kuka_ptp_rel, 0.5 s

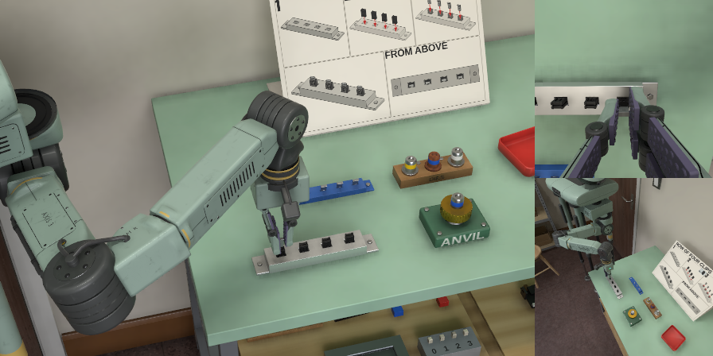R joints 97 100 -75 119 -74 98 129, 554 -241 70, 0 0 -100, -97 26 0, 10. Torso joints 568. Base. Camera 86 -1140 1121, 33 66 -67, 88 -47 -3

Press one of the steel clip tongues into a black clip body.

PTP_REL {A1 0.08, A2 -0.38, A3 -0.64, A4 0.42, A5 -0.87, A6 -0.52, A7 -0.25}
GRIP(6.9)
